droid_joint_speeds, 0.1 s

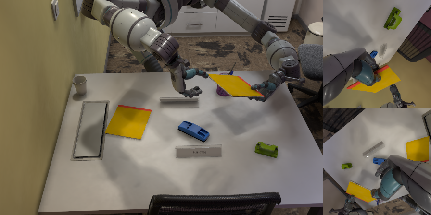R joints 24 114 7 85 142 -78 104, 689 -554 320, 32 86 -40, -13 -38 -92, 49, tips 21 24 153, 30 93 154, 6 93 154. L joints 105 7 -66 62 134 -63 105, 807 -313 208, -28 -86 42, 14 40 91, 0, tips 22 -48 153, 30 -67 154, 6 -68 155. Torso joints 282. Camera 1317 -1466 1148, -51 55 -66, 73 68 0

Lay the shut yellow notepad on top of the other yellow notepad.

[0.01, 0.00, 0.00, 0.00, 0.00, 0.00, 0.00, 0.59, 0.000, 0.000, 0.000, 0.000, 0.000, 0.000, 0.000, 0.000, 0.000, -0.09, -0.31, 0.07, -0.23, 0.11, 0.02, -0.21, 1.00, 0.000, 0.000, 0.000, 0.000, 0.000, 0.000, 0.000, 0.000, 0.000, -0.002]
